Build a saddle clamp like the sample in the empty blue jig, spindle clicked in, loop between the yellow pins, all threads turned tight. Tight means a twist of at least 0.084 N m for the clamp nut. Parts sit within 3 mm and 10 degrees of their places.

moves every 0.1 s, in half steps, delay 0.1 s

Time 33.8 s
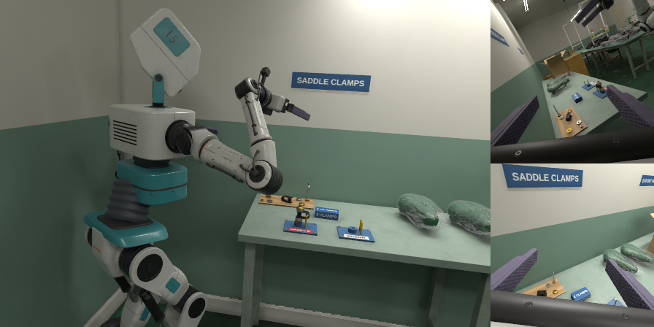C513 R545525570566529569569511429128e516563479 L461564651589507454454528416128e361614650

hold
R500496500 L500496500
R500484500e500484500 L500484500e500484500
R500468500e500470500 L500468500e499468498
R500456500e500456500 L500456500e500456500
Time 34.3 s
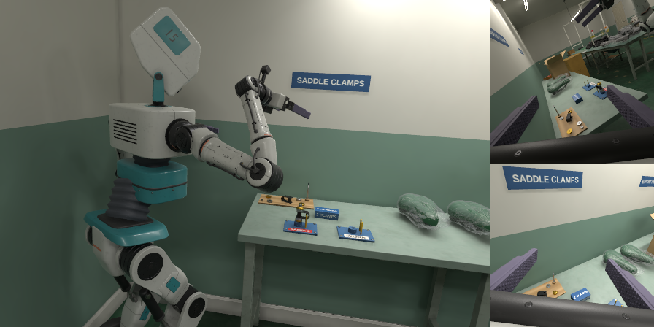C513 R545521570566529569569511429128e516559479 L461560651589507454454528416128e361611650

R500450500e501448498 L500448500e502454507
R500450500e502448499 L500450500e502456507
R500458500e500456500 L500458500e501460502
R500462500e500462500 L500462500e501462498
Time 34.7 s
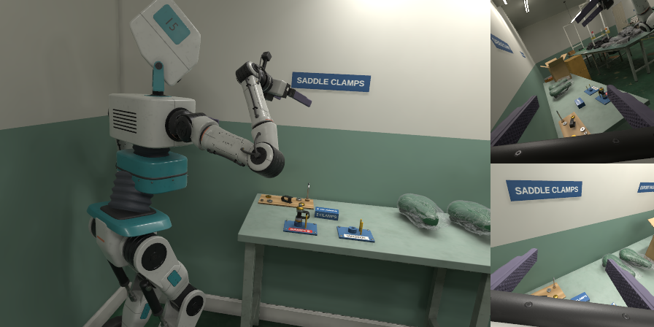C513 R545509570566529569569511429128e516549478 L461549651589507454454528416128e361601651

R500460500e500462500 L500460500e501460498
R500460500e500462500 L500460500e499460498
R500460500e500460500 L500460500e498460499
R500462500e500462500 L500462500e499460498
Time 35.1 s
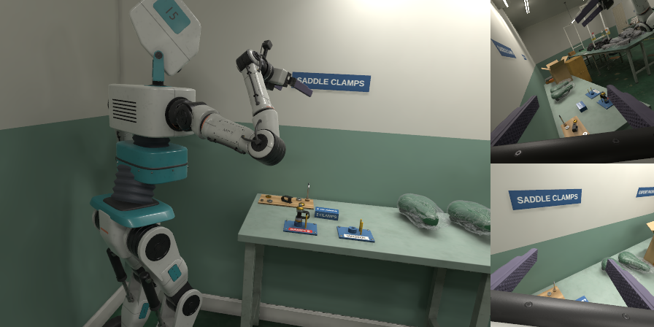C513 R545500570566529569569511429128e516540478 L461540651589507454454528416128e361592651

R500470500e498472501 L500470500e497464491
R500484500e498488501 L500486500e497478491
L500496500
hold
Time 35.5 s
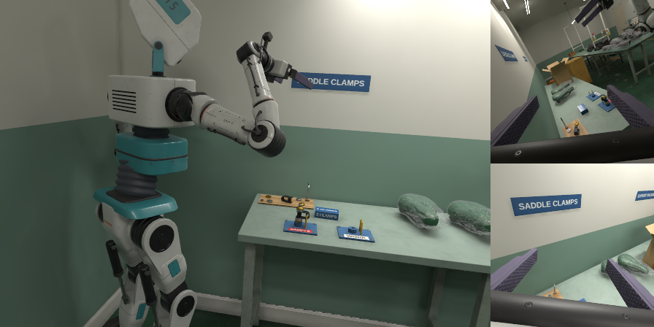C513 R545498570566529569569511429128e516536479 L461537651589507454454528416128e360587650

hold
hold
hold
R500500500 B500500498
B500500492
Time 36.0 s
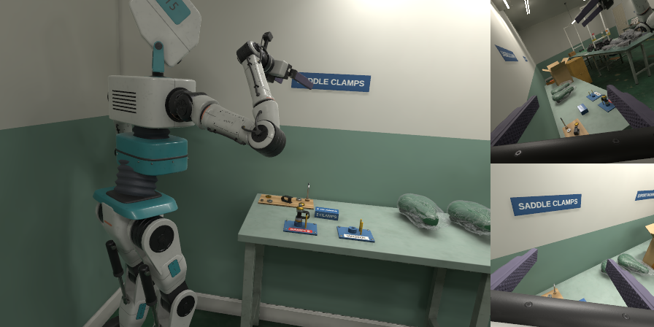C513 R545497570566529569569511429128e516536478 L461537651589507454454528416128e361587650

B500500484
B500500476
R501500498 B500500469
B500500463
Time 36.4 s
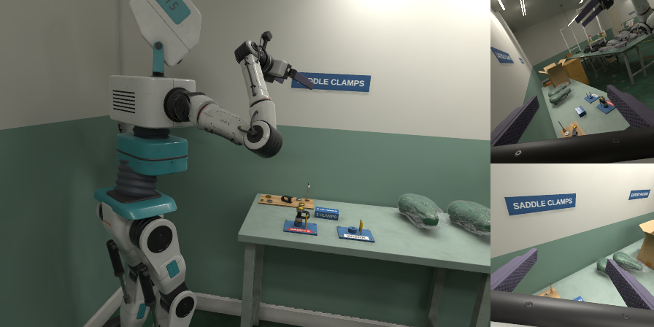C513 R546497560571529564564511424128e510536471 L467537647585507448448528419128e367587653

L502500498 B500500456
B500500449
R500500498 B500500444
B500500439
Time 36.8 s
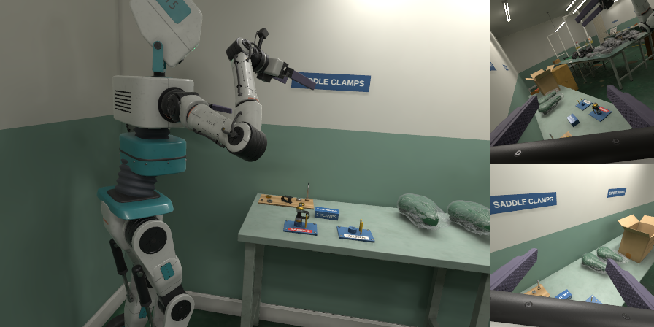C513 R544497539580529553552511415128e495536457 L479537636576507436437528428128e381587658

B500500434
B500500429
B500500425
R498500498 B500500422
